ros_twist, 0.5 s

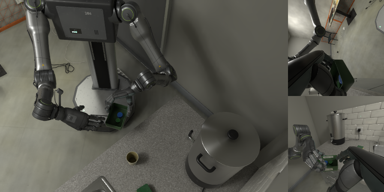R 656 126 1118, -56 33 -76, 50 87 0, 112, tips 18 -9 148, 25 121 149, 5 121 149, -15 121 145, -33 118 125. L 597 251 1053, 61 -14 -78, 23 97 0, 86, tips 18 -5 149, 25 -110 151, 5 -108 149, -14 -106 145, -33 -108 129. Camera 1226 389 2210, -54 -1 -84, -6 100 3

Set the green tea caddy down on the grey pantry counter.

right_twist: {linear: {x: -0.020, y: -0.016, z: 0.006}, angular: {x: 0.00, y: 0.00, z: 0.00}}
right_gripper: {position: 0.113}
right_thumb: {thumb_x: 0.000, thumb_y: 0.000, thumb_z: 0.000}
right_index: {index_x: 0.000, index_y: 0.000, index_z: 0.000}
right_middle: {middle_x: 0.000, middle_y: 0.000, middle_z: 0.000}
right_ring: {ring_x: 0.000, ring_y: 0.000, ring_z: 0.000}
right_little: {little_x: 0.000, little_y: 0.000, little_z: 0.000}
left_twist: {linear: {x: 0.027, y: 0.067, z: -0.026}, angular: {x: 0.00, y: 0.00, z: 0.73}}
left_gripper: {position: 0.071}
left_thumb: {thumb_x: 0.000, thumb_y: 0.000, thumb_z: 0.000}
left_index: {index_x: 0.000, index_y: 0.000, index_z: 0.000}
left_middle: {middle_x: 0.000, middle_y: 0.000, middle_z: 0.000}
left_ring: {ring_x: 0.000, ring_y: 0.000, ring_z: 0.000}
left_little: {little_x: 0.000, little_y: 0.000, little_z: 0.000}
